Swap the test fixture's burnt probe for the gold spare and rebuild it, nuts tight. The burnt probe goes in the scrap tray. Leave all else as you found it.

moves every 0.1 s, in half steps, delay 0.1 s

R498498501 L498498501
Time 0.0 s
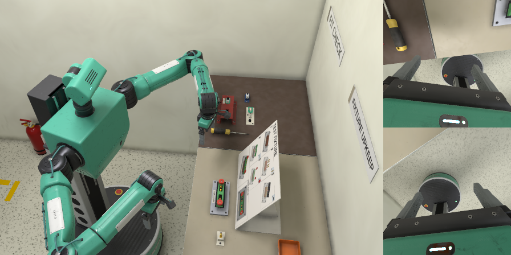C545 R457821449501600500457500410110e392777382 L511818555499600500458500409110e496776646

R498494501 L498492501
R498480501e503484501 L498480501e503482496
R497462499e500464500 L497462499e503464496
R497448499e500452500 L497448499e503452496
R496444500e503452501 L496444502e503454496
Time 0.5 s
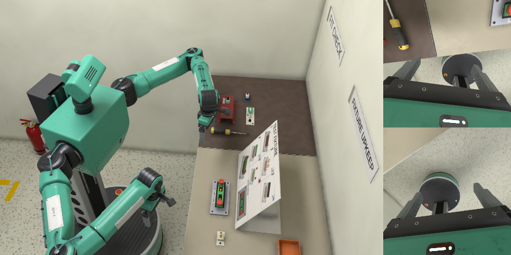C545 R457814449501600500457500410110e392771382 L511812555499600500458499409110e496770646

R498448501e503454501 L498446501e503454496
R498452501e503454501 L498452501e503454496
R498462501e502458499 L498462501e501456497
R498476501e500472500 L498478501e502470499
hold
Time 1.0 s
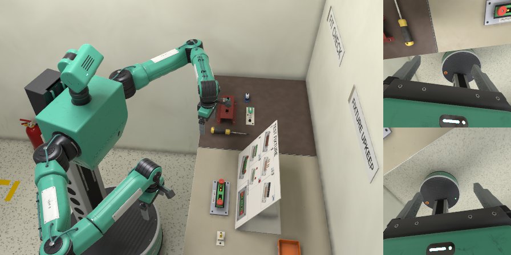C545 R457803449501600500457500410110e393760382 L511801555499600500458500409110e496759646

hold
hold
L497496499
hold
B500500503
B500499511
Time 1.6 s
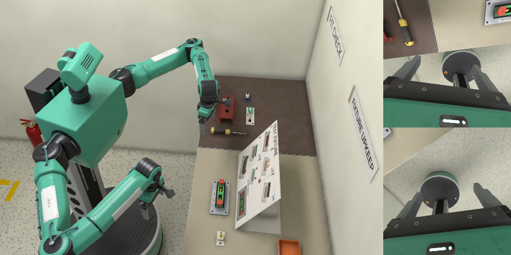C545 R457803449501600500457500410110e393760382 L511801555499600500458499409110e496759647

B500497522
B500495534
B500494544
B500494554
B500493563
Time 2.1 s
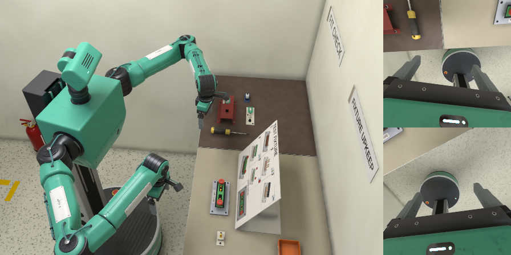C545 R466803457501600500467500406110e412760384 L508801568499600500468500405110e480759660

B501492570
B501491575
B501490579
R497500499 B500490582
B500490583
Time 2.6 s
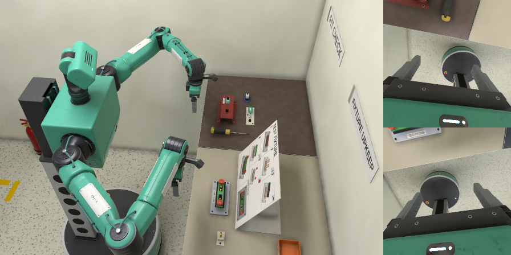C545 R483803481501600500493500400110e452760397 L495801599499600499494499400110e442759680

B501490582
B501490580
B501491575
B500492569
B500493562
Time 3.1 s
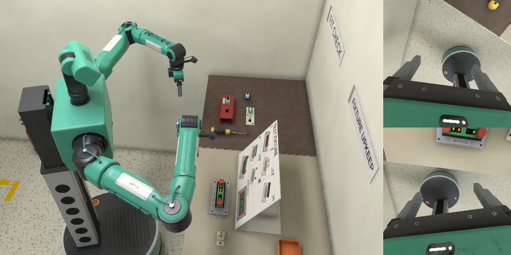C545 R494803510501600500522500402110e487760420 L472801627500600499522499402110e400759690

B500494553
B500495543
B500496532
B500497521
B500498510
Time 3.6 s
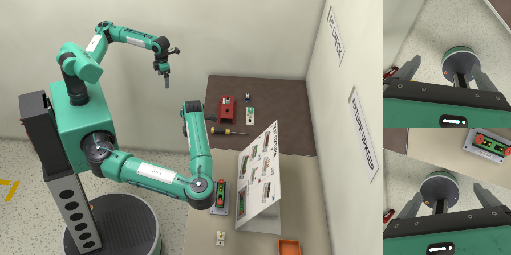C545 R496803528501600500537500407110e502760436 L456801640500600499538499407110e377759690

hold
hold
hold
hold
R508510489500510500500
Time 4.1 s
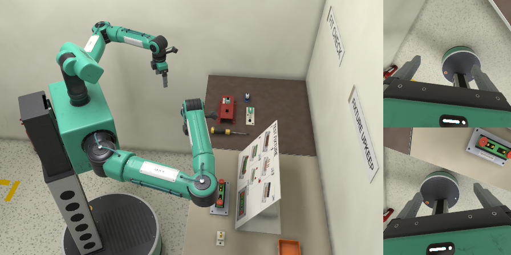C545 R496803529501600500538500408110e502760436 L455801640500600499539499408110e376759690

R519520480498524501492
R527526474498548501500
R530524475500570500488
R528520476502586499500
R528516476499594498494
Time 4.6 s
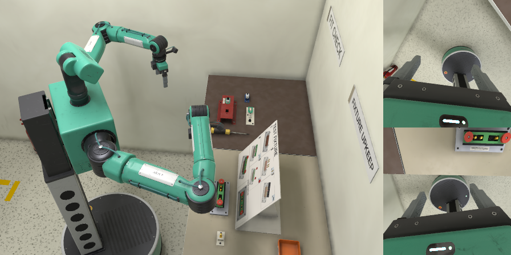C545 R503809523500600500491500400094e500763430 L455801640500600499539499408110e376759690

R525514477499598498500e491502480
R523512478500598500493e490496483
R521510479500598500500
R520508482499598498494
R520508482499598498500
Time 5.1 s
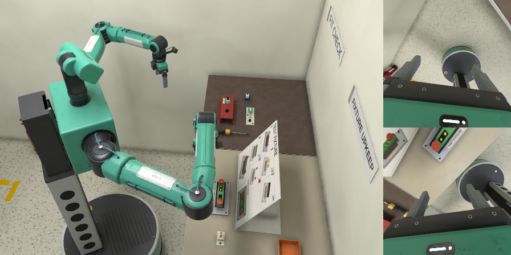C545 R509813518500600500417500444075e497763426 L455801640500600499539499408110e376759690

R518508482499598498494
R518508482500598500500
R518508482500598500495e496502491
R518508482500598500500e496500491
R519508484499598498496e497498493
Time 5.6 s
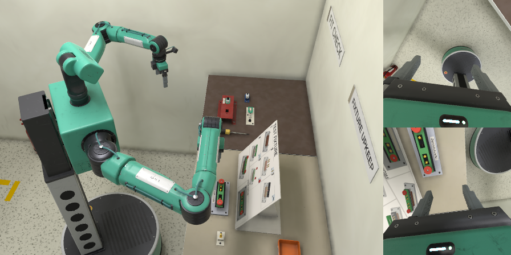C545 R515815513500600500404500529064e495764422 L455801640500600499539499408110e376759690

R519510484499598498500e497502493
R518510482499598498496e495504494
R518512482500598500500e497504493
R518512482500598500500
R518516482500598500500
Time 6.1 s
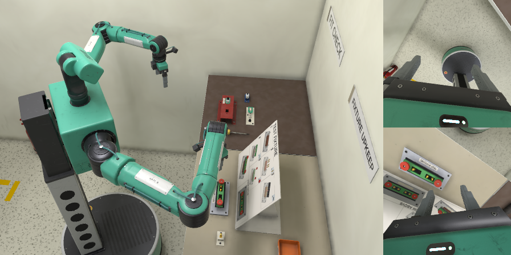C545 R520818509500600500461500592056e493765420 L455801640500600499539499408110e376759690

R517518485497598499500
R517524485497598499500
R514532487499596498497
R508540489500588500500e497510495
R504544494500576500500
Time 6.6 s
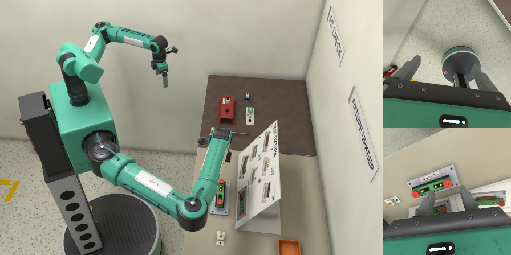C545 R524826506500600500544500590053e492768418 L455801640500600499539499408110e376759690

R501540497500554500500
R499532498499530498500
R499520498499512498500
R497506499
hold
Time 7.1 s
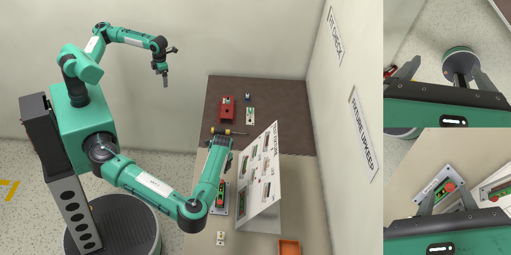C545 R525833505500600500567500575053e492770418 L455801640500600499539499408110e377760690

hold
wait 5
R504508500500500500488
R511520499501500502485
R511530499
R504532498500500500500
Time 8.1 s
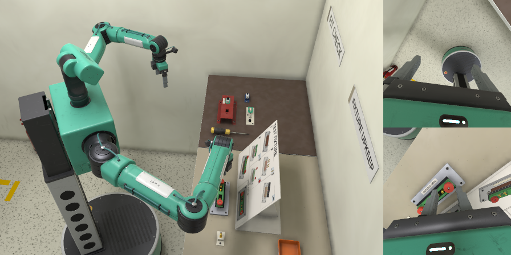C545 R526836505500600500567500575038e493772419 L455801640500600499539499408110e377760690

R499528498
R497520499
R497510499
hold
R500498500
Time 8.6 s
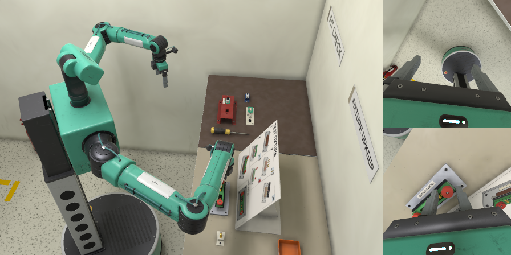C545 R527842505500600500566500575038e493774419 L455801640500600499539499408110e377760690

hold
R498498501500500500475
hold
R497498499500492500500
R497498499502452499500
R499498498502406499500
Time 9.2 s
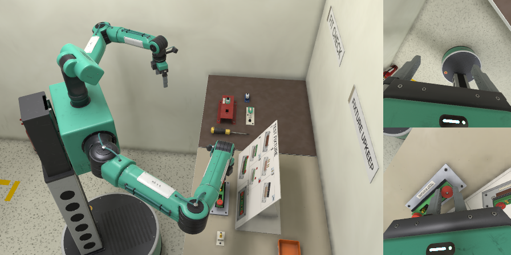C545 R527842505500600500563500578024e493774419 L455801640500600499539500408110e377760690

R499498498502382499500e502496504
R499498498502378499500
R500498500502378499500
R500498500503376501500e504492503
R500498500503376501500
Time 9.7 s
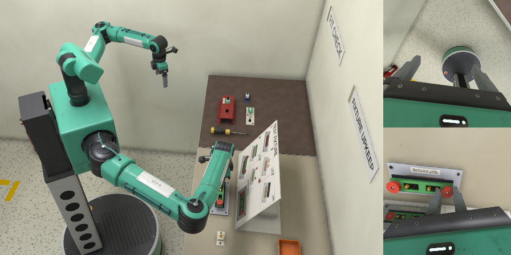C545 R527842505500600499464501593024e493772420 L455801640500600499539500408110e377759690

R500498500503376501500
R500498500503376501500
R500498500503378501500
R499498503503378501500e504492503
R499498503503376501500
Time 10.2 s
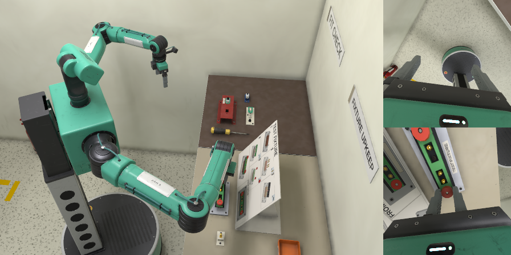C545 R527842505500600499400500510024e493771420 L455801640500600499539499408110e377760690

R499498503503376501500
R499498503503378501500
R499498503504378503500e503496507
R499498503501376502500
R496498502501376502500
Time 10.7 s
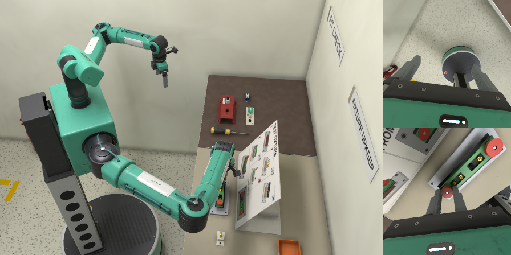C545 R527842505500600500447500415024e493770420 L455801640500600499539500408110e377759690

R496498502501376502500
R496498502503378501500e504492503
R496498502502378499500 Le504504500
R496498502502376499500e503500505
R496498502501384502500
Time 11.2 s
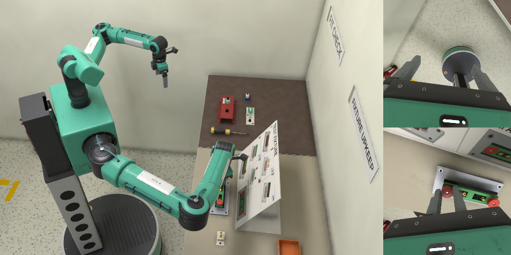C545 R527842505500600500551500414024e494768420 L455801640500600499539499408110e377760690

R496498502501426502500
hold
R498498501502496499500
hold
hold
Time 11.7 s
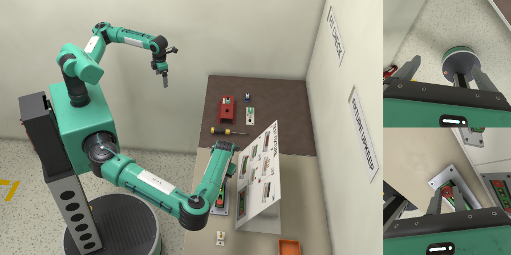C545 R527842505500600500583500445024e494770420 L455801640500600499539500408110e377760690

R497498499500500500511
hold
hold
R498498501
R497498499500508500500
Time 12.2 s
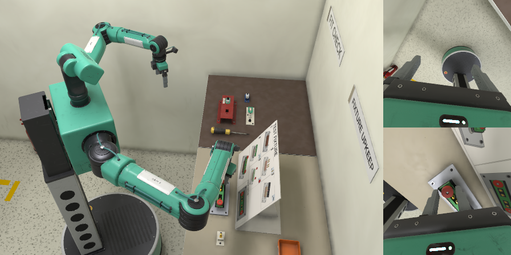C545 R527842505500600500583500445035e494770420 L455801640500600499539499408110e377760690

R497498499500550500500
R497498499500596500500e501502502
R498498501500620500500
R500498500500624500500
R499500498499626498500e502504504
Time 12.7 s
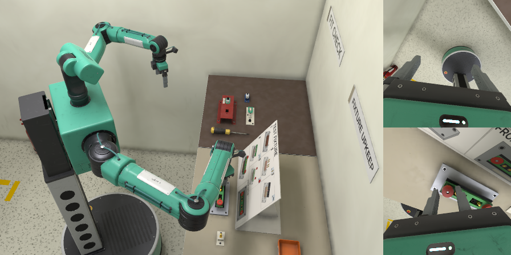C545 R527842506500600500530500405035e493770420 L455801640500600499539500408110e377760690

R499500498499626498500
R497498499500626500500
R497498499500626500500e503504505
R497498499498624501500
R497498499497624499500
